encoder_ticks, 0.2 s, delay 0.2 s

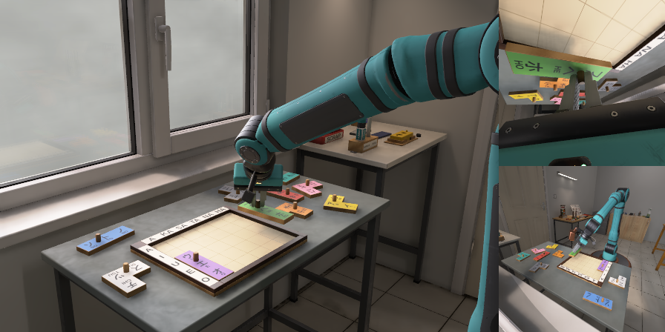R joints 4 -1 119 -34 41 66, 689 -121 86, 38 -39 -84, 73 68 1, 11. Camera -62 665 534, 67 -67 -31, -71 -71 1
2088,2041,3400,1661,2519,2796,11

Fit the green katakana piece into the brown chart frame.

2085,2048,3432,1617,2520,2892,0
